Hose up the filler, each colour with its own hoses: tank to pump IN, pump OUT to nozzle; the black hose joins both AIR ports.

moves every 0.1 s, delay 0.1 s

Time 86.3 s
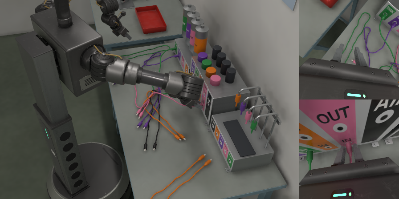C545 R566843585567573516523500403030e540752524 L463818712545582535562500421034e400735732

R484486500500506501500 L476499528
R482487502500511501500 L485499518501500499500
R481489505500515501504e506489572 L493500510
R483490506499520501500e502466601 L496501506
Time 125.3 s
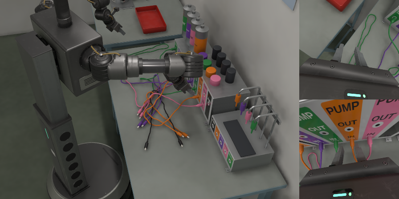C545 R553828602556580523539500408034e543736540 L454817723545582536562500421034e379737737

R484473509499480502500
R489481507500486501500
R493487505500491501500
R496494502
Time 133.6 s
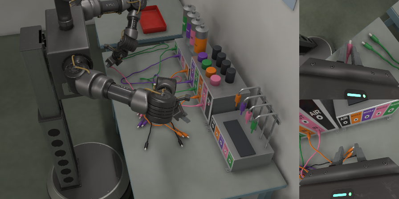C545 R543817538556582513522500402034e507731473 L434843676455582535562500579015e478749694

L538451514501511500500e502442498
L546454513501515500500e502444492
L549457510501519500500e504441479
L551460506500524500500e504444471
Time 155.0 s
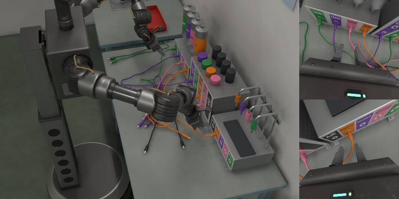C545 R564834535552585499497501400034e513740485 L517817669556582513523500403034e466726711

R456499516498532497500e519499572
R455500516498532497500e514493584
R461507513498529497500e508490582
R469517509498524498500e500499570
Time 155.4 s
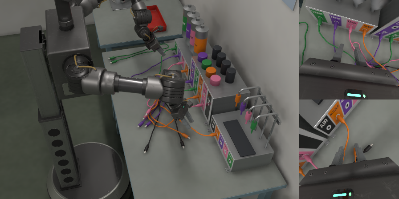C545 R546833542550583477455502410034e520739511 L517817669556582513523500403034e466726711

R480522505498516499500e498505549
R490521502e498508527
R498514500e499504512
hold
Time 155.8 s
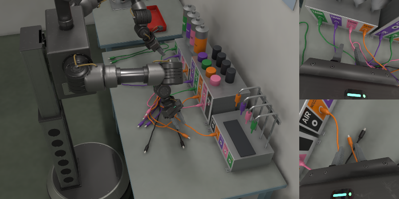C545 R537840545545581464436501423034e520740532 L517817669556582513523500403034e466726711

hold
hold
hold
R502502498501499502494
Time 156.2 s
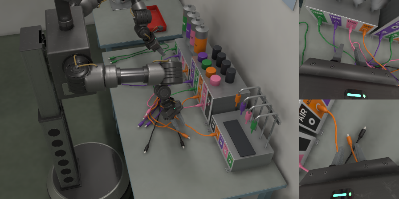C545 R537842545545582463436501423034e520740533 L517817669556582513523500403034e466726711

R504506496501497503500
R507510493503495504500
R508514492504494505500
R510516491504495505500e500510470
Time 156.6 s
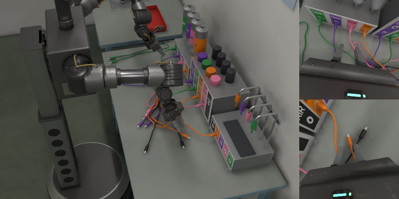C545 R539844543543584466439500421028e520741528 L517817669556582513523500403034e466726711

R509517492503496504500e499516471
R507515494e498519478
R506512495e498515487
R504509497500499500500e498513491
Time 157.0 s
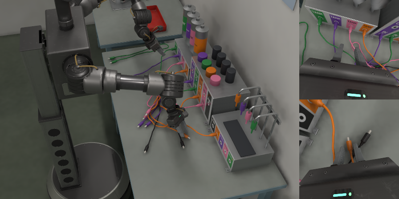C545 R543851540540587472443500418028e520748517 L517817669556582513523500403034e466726711

R502505499e498510494
R501502500
hold
hold
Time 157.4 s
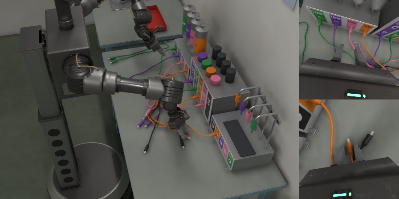C545 R544853539540587472444500417028e519750515 L517817669556582513523500403034e466726711

R500500500500500500472
hold
hold
hold
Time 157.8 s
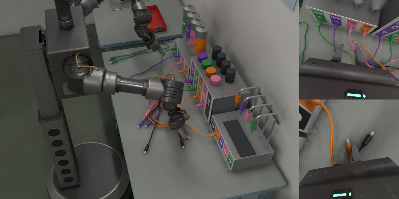C545 R544853539540587472444500417015e519750515 L517817669556582513523500403034e466726711

hold
hold
R499492500
R499482501
R500467507500497500500
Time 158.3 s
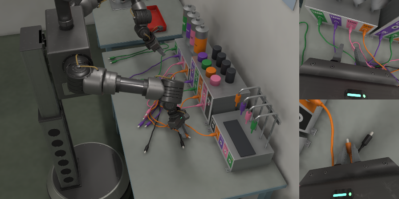C545 R544850539540587473444500417015e520748514 L517817669556582513523500403034e466726711

R501456516500493499500
R502452531499487499500
R502455545499482498500e501458530
R502461555499478498500e499460538
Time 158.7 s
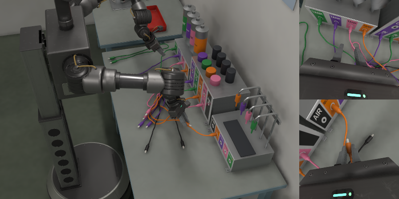C545 R544835548545587478455500411015e520739516 L517817669556582513523500403034e466726711

R502467560499476497500e497469535
R502473562499474497500e496480530
R502475563500474497500e495483527
R502475563500474497500e496489519
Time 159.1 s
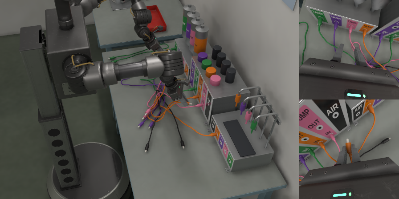C545 R545822572553584493487500401015e519726530 L517817669556582513523500403034e466726711

R504475561501475497500
R512488551501480497500
R520504539501486498500
R523518523501492499500
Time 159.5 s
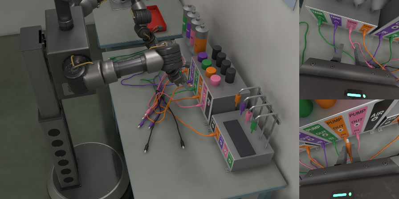C545 R548815594556582510518500402015e518722537 L517817669556582513523500403034e466726711

R520524510
R513522502
R507515500
R502507500
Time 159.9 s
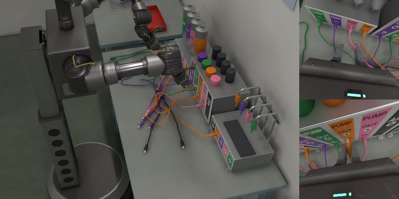C545 R555823599556582513523500403015e519730539 L518817669556582513523500403034e466727711

hold
hold
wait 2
R500500499
hold
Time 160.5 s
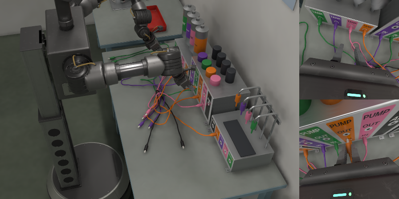C545 R556824599556582513523501403015e519732539 L517817669556582513523500403034e466727711

hold
R503500501
R506501502
R507501502
